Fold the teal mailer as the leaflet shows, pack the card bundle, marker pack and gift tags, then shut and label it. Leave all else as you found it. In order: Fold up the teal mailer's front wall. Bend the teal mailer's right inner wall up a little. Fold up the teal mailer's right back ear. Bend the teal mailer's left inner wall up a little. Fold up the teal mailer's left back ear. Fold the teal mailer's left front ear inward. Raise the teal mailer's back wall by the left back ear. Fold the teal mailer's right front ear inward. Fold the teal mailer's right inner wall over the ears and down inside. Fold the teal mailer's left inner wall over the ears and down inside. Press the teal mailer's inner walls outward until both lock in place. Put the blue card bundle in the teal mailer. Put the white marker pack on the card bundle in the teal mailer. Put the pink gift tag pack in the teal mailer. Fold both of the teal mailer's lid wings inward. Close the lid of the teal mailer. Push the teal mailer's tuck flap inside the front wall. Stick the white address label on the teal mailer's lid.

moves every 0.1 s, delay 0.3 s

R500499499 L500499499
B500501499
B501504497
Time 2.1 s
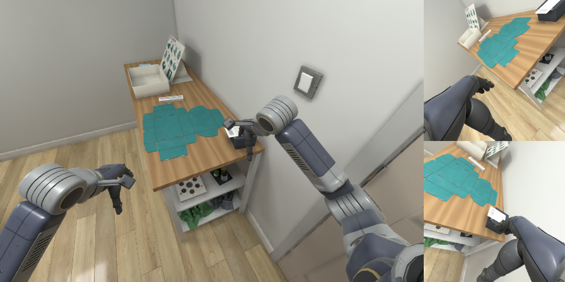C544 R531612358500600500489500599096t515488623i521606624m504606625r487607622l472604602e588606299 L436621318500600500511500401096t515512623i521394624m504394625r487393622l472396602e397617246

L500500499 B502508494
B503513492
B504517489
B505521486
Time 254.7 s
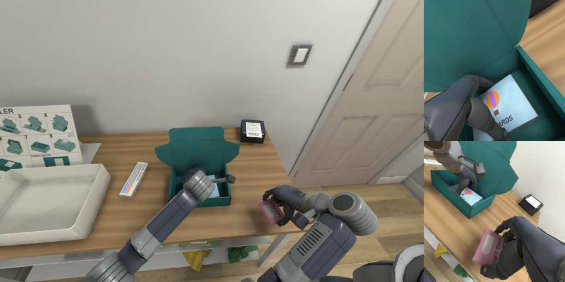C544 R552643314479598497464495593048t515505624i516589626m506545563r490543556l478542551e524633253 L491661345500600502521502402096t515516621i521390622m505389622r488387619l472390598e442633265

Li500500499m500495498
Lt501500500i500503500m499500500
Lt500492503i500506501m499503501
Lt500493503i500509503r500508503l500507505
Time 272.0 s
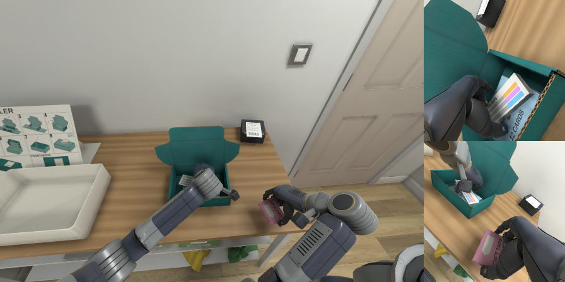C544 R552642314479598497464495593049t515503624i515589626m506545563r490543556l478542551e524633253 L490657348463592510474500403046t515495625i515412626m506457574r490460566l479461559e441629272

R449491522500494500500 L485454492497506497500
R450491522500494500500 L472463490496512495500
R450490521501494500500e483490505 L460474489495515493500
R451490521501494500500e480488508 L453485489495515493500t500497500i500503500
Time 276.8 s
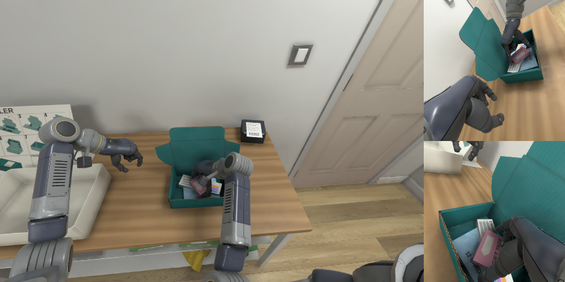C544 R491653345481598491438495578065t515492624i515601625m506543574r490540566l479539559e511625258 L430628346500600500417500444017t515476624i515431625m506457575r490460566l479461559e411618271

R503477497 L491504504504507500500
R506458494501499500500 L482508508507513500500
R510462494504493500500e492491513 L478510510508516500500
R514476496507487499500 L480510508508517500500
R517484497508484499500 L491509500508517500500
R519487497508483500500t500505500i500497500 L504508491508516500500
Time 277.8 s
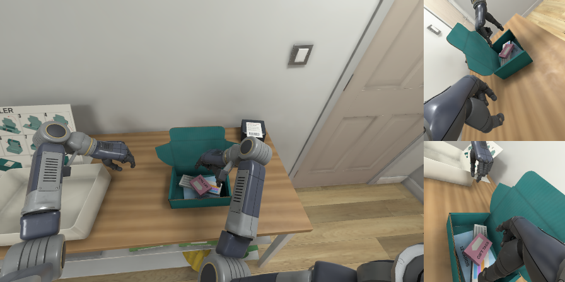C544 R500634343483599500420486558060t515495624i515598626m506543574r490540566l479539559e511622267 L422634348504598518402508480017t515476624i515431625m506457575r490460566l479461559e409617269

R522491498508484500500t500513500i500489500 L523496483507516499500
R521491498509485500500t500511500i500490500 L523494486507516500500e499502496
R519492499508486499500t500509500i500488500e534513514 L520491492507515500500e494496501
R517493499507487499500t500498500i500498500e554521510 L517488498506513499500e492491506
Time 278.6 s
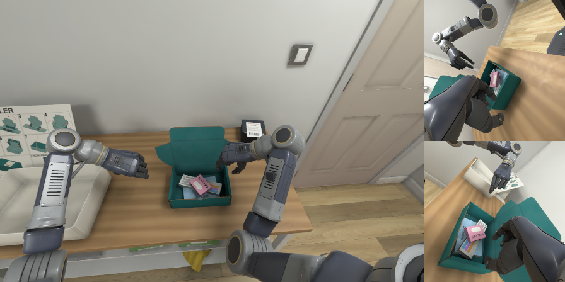C544 R517626343481597518403479511025t515519625i515574626m506543574r490540566l479539559e534629280 L440629339518592535405508529017t515476624i515431625m506457575r490460566l479461559e407618267

R521492498509484500500t500504499i500495499e547497507 L506481518508516499500e493472524
R521491499509484500500t500503500i500499500e544493508 L505481518508516500500e499473525
R521490501508484499500e541489509 L505481518508516499500e499470524
R520490504508484499500e537486511 L505481519508516499500e500468524
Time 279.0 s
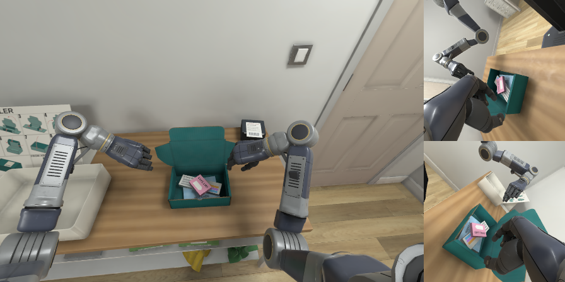C544 R525623342477594524403480485019t515522625i515570626m506543574r490540566l479539559e557630283 L444621346528587540415503552017t515476624i515431625m506457575r490460566l479461559e403606277

R516490508509484500500e533483513 L504483516507514500500
R510489514509484500500e528480516 L503491507504507500500
R504490517509484499500e524476519
R499491518509484499500e521474519
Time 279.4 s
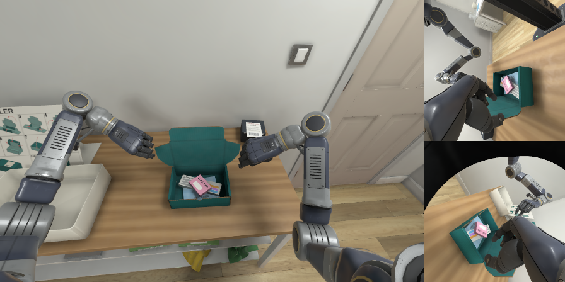C544 R534618344470590531411485456017t515524625i515569626m506543574r490540566l479539559e573624287 L447612356540582541432496573017t515476624i515431625m506457575r490460566l479461559e403594287

R496492518509484499500e518473519
R495494519509484499500e515472519
R494494519509484500500e513470519 L500499499
R494493519509484500500e510468519
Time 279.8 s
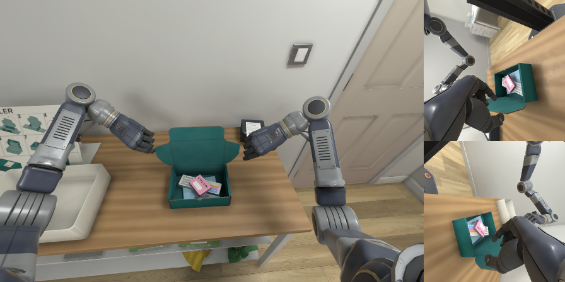C544 R534614353463586534425494434017t515524625i515569626m506543574r490540566l479539559e583613295 L447611356540581542433495574017t515476624i515431625m506457575r490460566l479461559e403594287

R495494516508487500500e506472516
R497497507504493500500e502485509
hold
hold
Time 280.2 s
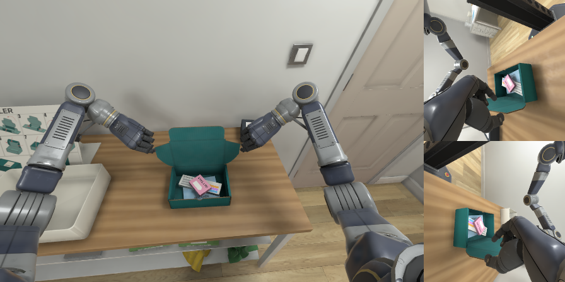C544 R532612361455582535441503419017t515524625i515569626m506543574r490540566l479539559e587600303 L447611356540581542433495574017t515476624i515431625m506457575r490460566l479461559e403593287

R500499499
hold
hold
R499499499 L499500499
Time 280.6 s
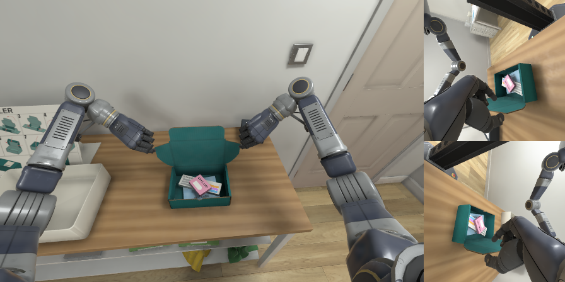C544 R531611362454582535444504417017t515524625i515569626m506543574r490540566l479539559e588599304 L447611356540581542433495574017t515476624i515431625m506457575r490460566l479461559e403593287

hold
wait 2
R494510502502500500500e502498500 L504510504501501500500
R489519505t500504500i500494500e501499500 L508519509501502500500t500496500i500504500
R490517505501500500500t500505500i500493500e497500501 L508518509t500495500
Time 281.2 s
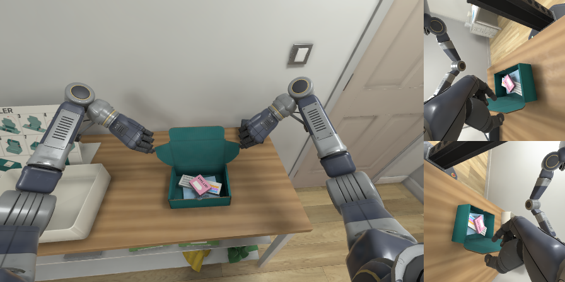C544 R531611362454582535444504417017t515524625i515569626m506543574r490540566l479539559e587599304 L447611356540581542433495574017t515476624i515431625m506457575r490460566l479461559e403593287

R493511504t500505500i500493500 L506512506i500504500
R495509503t500502500i501493500 L504509503501500501500t500496500i500505500
R496508502t500499500i501493500 L504507502t500496500
R497504501i501493500 L503504501t500496500i500505500
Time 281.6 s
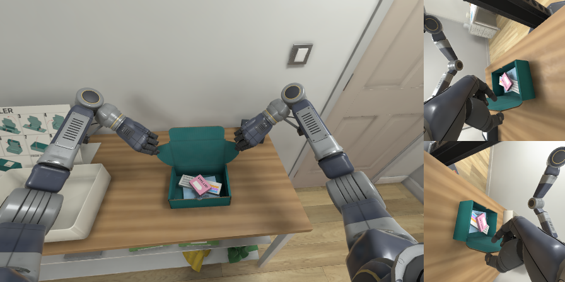C544 R527619365454581537444506417010t515528625i515563626m506543574r490540566l479539559e587599303 L450619360541581542434495575011t515471624i515434625m506457574r490460566l479461559e406595289

Ri501493499 Lt500496500i501505500
Rt500505499 Lt500496500i501505500
Rt501514497i502488496m500500498r500501499l500500499 Lt500496500i501505500
Rt502522493i503482491m500500497r500500497l500500497 Lt500496500i500505500
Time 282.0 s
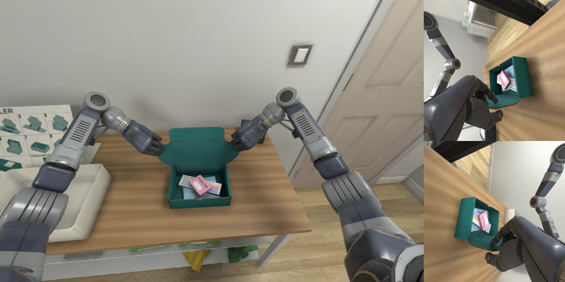C544 R525621366454581537444506417007t515528625i516556626m506543574r490540566l479539559e586600304 L451621361540581542434494575005t515468624i516439626m506457575r490460566l479461559e407595289

R500499497500501500500t502520493i503481490m500500497l501500497 L501499497500499499500t500495500i500505500
R498499489497506500500i503481490m500500497r500500497 L504499489497494499500t500499499i500502499
R495499481495511500500t502518494i503481491m500500497r500500497l501501497 L507499481494489499500t501490496i502510496m500500498r500500499l500500499
R490499479495513502500t503519493m500500497 L512500478494487498500t502480492i503518492m500500497r500500497l500500497
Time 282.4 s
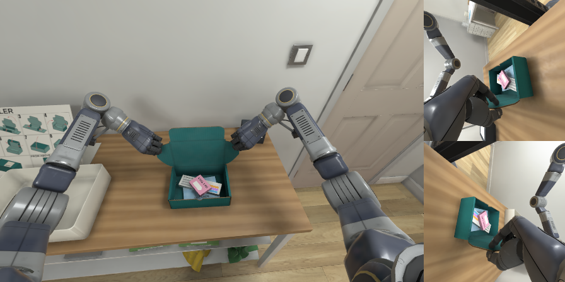C544 R525621366454581537444506417000t515535623i518550625m506544572r490540564l479539558e586600304 L451621361540581542434494575000t515464625i516444626m506457575r490460566l479461559e407596289

R486500479495513503500t504520493i503483492m500500497r500500497l500500498 L516500480496486497500t504473489i504520490m500500497l501500497
R483502480499512504500t506525490i503485492m500500497r500500497l500500498 L520502482500487496500t505473488i503516492m500500497r500500497
R479504482503510505500t506527489i502488494m500500497l500500498 L523503484504489495500t505471487i503513493m500500497r500500497l501499498
R478504484505510505500m500500497r499501498l500501498 L524504487506489495500t503474489m500500497l500500498e504525477
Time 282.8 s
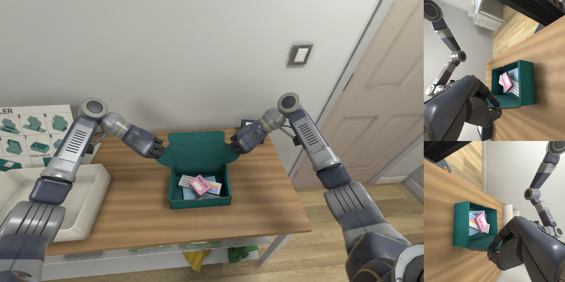C544 R523621358460583539429499429000t513533624i518543622m506544568r491540560l479540554e588608297 L455621353534584543420501561000t514464624i517453623m506457572r490460563l479461557e405605281

R479507486506510505500t504525490i503485492 L523506489507490495500i503517492m500500497r500500497l500500498
R485511485509505503500t502523491i503482490m500501498l500501499e496522474 L516510487509495498500t501477490i504519490m500500497r500500497l500500498
R492515483512500500500r500501499l500501499 L510515483512500501500
R496519482513498499500 L507519482513502503500t499477490i504521489m500500497r500499498l500499498
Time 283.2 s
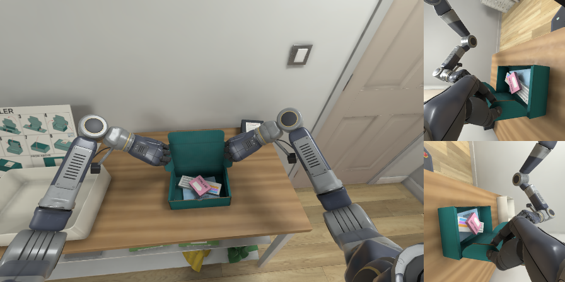C544 R515622352461578549420498440000t517535623i518548624m506544565r490540558l479540552e586619287 L463622348531578554412502547000t517461623i517448624m506456569r490460561l479460555e407616270

R497522483513497498500 L506521482513503504500
R498524484512496497500t500522491r500502499 L505523484512504505500
R499524486511497497500 L504525486510503505500i504521490m500499498r499499499l500499499
R501524487510498497500 L501525488509502504500
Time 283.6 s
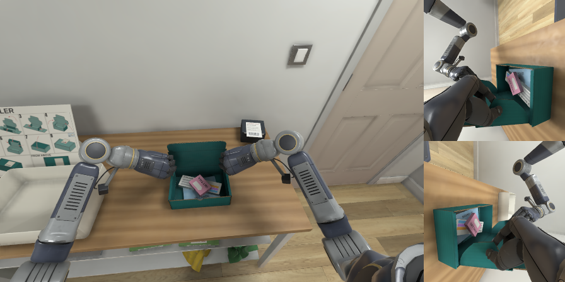C543 R513627346463568564418508443000t517535623i517549624m506545563r490541557l478541551e583628273 L466627342528568568411492544000t518461623i517447624m506456565r491459558l479459552e412626257

R502522488509499497500 L499522489508501504500
R501514492505499498500 L500515493505501502500t498478490i504522489r500499499
hold
hold
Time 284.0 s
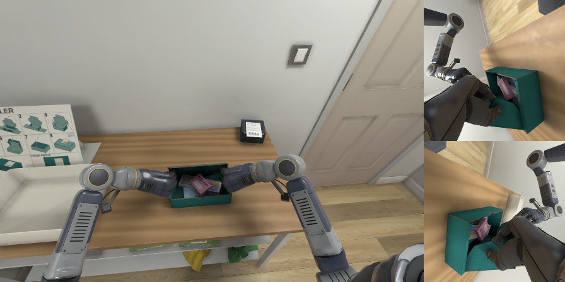C544 R514636340465557574419521445000t517535623i517549624m506545563r490543556l478541551e573636255 L465636336525557578412479543000t518460623i516447625m506455563r490458557l478458551e423634243

hold
Rt499521491i504479489 Lt499484494i503518492
Lt500495498i501506498
Lt500501500i500499500
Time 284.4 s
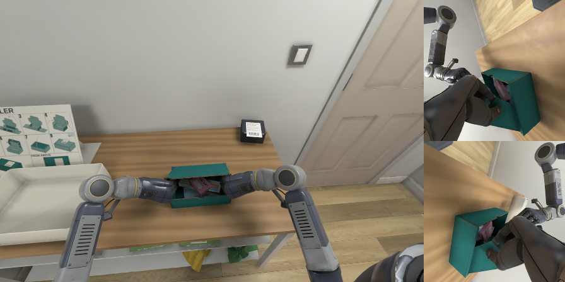C544 R515638339465555576419524446000t517536623i517549624m506545563r490543556l478541551e571637254 L465638335524555580412477542000t517460623i516447625m506455563r490458556l478458551e425635241

Lt500502500i500498500
Lt500503500i500497500
Rt498521492 Lt500503500i500496500
Lt498512500i499487500m500500502r500500503l501502502
Lt497514500m500501507r500501504l501503503
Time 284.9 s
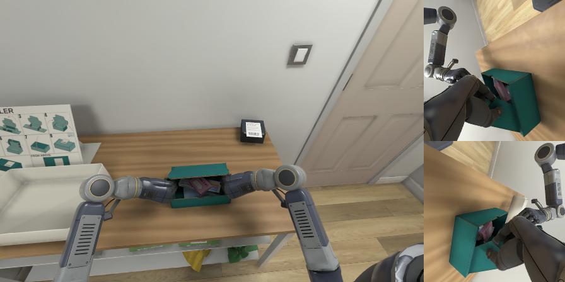C544 R515638339465555576419524446000t517536623i517549624m506545563r490543556l478541551e571637253 L466638335525555580413477543000t518464624i517444625m506455563r490458556l478458551e425635241

Lt497514500i499491500m500501505r500500505l500502505
Lt498506500m500503505r500500504
Lt499499501m500501504r500500504l500500503
Lt500496501
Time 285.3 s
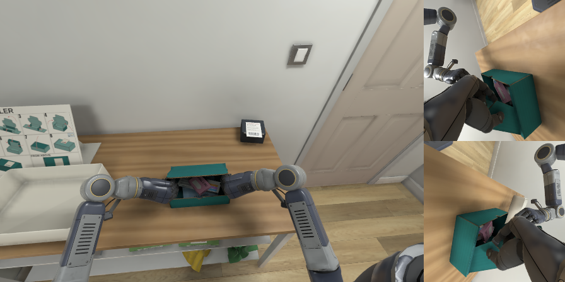C544 R515638339465555576420524446000t517536623i517549624m506545563r490543556l478541551e571637253 L466639335525556579413477543018t516477624i516432625m506456568r490458560l479461554e425635241

L499499498i499499500r500500502l501500502
L496494491m500499502r500500502
L493489484l500500502
L492486481m500499502r500501501
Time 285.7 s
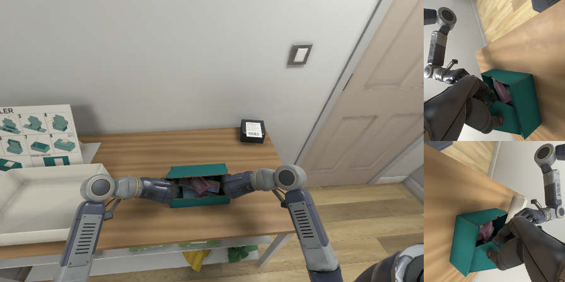C544 R515638339465555576420524445000t517536623i517549624m506545563r490543556l478541551e571637253 L466639335525556579413477544017t515476625i515431625m506457572r490458564l478461558e425635241

L490486481t500505500i500496501l500500501
L476485484t500513500i500487501r500501501
L463483489499499500500t500521500i500480500e481493498
R498502499t498521492 L471480496497495498500t500525500i500476500e476491503
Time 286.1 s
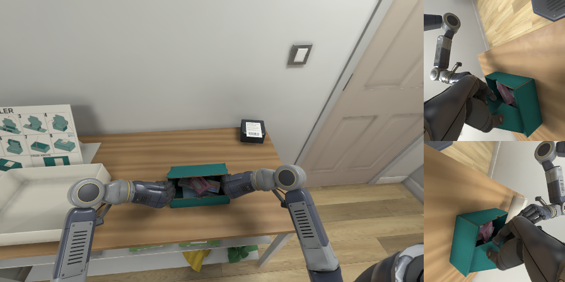C544 R515638339465555576420524445000t517536623i517549624m506545563r490543556l478541551e571637254 L462633328525555580413477543019t515477625i515429625m507457574r490459565l478461559e428636237

L486478503495490496500t500525498i500476498
L497478506494487494500
L501478507493486493500
L502480507492485493500
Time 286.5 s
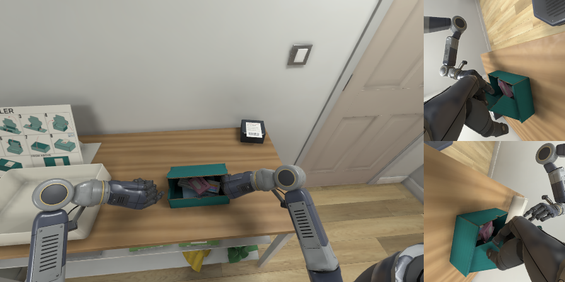C544 R515638339465555576420524445000t516536623i517549624m506545563r490543556l478541551e572637254 L450624326519559579408483535065t515507624i515398625m506456574r490460566l479461560e420633239

L501480507493485494500
L501480507493486494500
L501480507493485493500i500498499
L502480507493485493500i499497499
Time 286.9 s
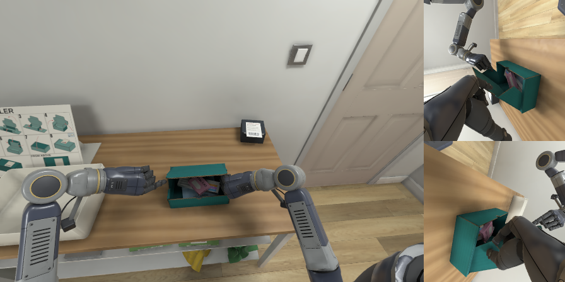C544 R514638339465555576420524445000t516536623i517549624m506545563r490543556l478541551e571637254 L450616329509566575402494517071t515512623i515396624m506456574r490460566l479461560e415631244

L503480508493485493500i498497499
L506481508493485493500
L509483508493485493500i500499500
Rt497520492i504477488 L512486509493485493500
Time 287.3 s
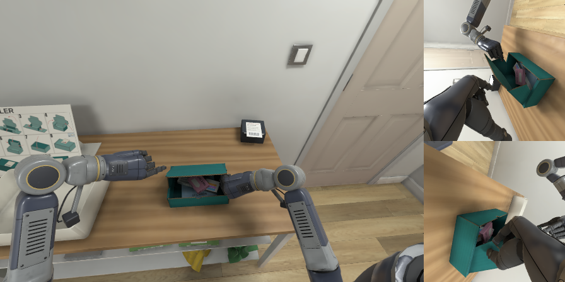C544 R514638339465555576420524445000t516536623i517550625m506545563r490543556l478541551e571637253 L451608332500573568400505495071t515512623i515395624m506456574r490460566l479461560e410626251

L516489509493486493500
L518493508493486493500
L519496507493485493500e502491520
L520498506493485493500
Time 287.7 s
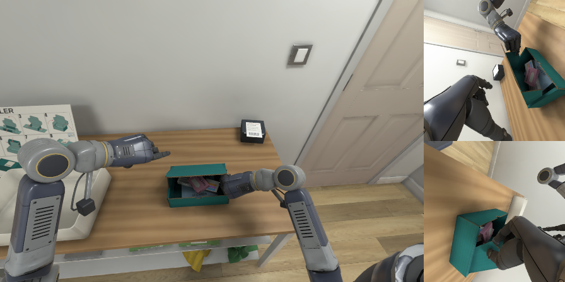C544 R514638339465555576420524445000t516536623i517550625m506545563r490543556l478541551e571637253 L456602336494581559405513472072t515512623i515394624m506456574r490460566l479461560e407621261

L520499506493486493500
L520500507492486493500
L520500506492485493500
L520500506493485494500
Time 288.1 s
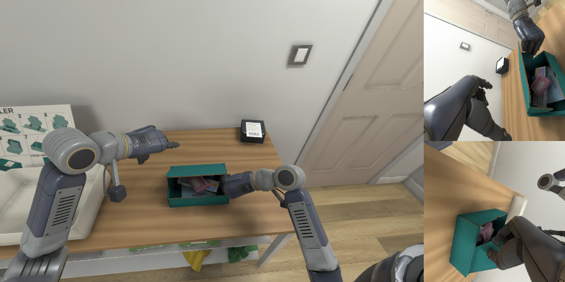C544 R514638339465555576420524445000t516536623i517550625m506545563r490543556l478541551e572637253 L465601340491589546417519447072t515512623i515394624m506456574r490460566l479461560e409618270

L519500506493485494500
L519500507493485493500
L519500506493486493500
L519500506493486493500
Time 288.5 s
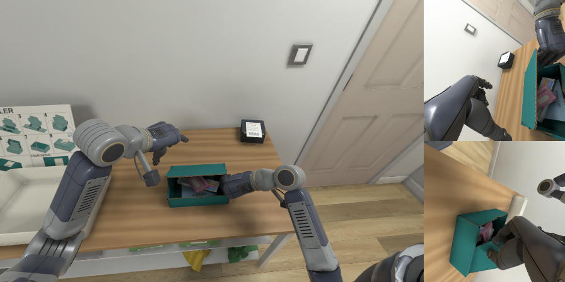C544 R514638339465555576420524445000t516536623i517550625m506545563r490543556l478541551e571637253 L473601342491593534431519430072t515512623i515394624m506456574r490460566l479461560e415614280

L519500507493485493500
L519502506492485494500
L518504505492486494500
L516508504493486493500
